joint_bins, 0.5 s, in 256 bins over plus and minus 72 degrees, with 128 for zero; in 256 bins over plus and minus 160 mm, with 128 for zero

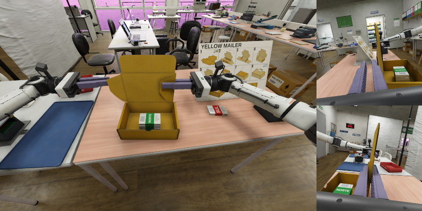R joints 71 38 -79 70 -10 61 -95, 552 -25 976, -3 100 0, 100 3 -3, 9. L joints 63 53 -65 60 -14 76 -94, 576 223 974, 17 -99 -1, -99 -17 2, 15. Torso joints 268. Base. Head 0 44. Camera 152 0 1241, 72 0 -70, 0 -100 0

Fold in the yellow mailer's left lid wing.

128 128 128 128 128 128 128 0 127 126 128 138 126 131 130 92 128 128 128 128 128 128
